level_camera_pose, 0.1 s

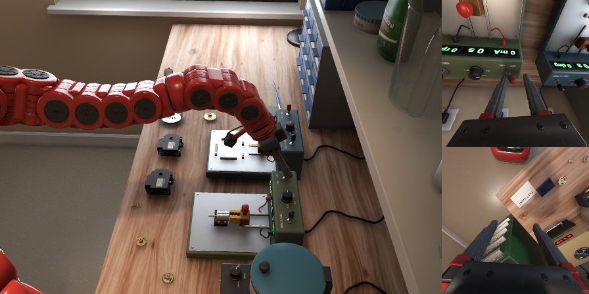R -182 591 170, 0 100 0, 74 0 68, 80. L 165 740 785, 46 88 6, -13 1 99, 35. Camera 879, 0 65 76, 100 0 0
R455648293500600500574500568080 L541685446546588506487501599035

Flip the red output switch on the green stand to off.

R455648292500600500574500568080 L541685447
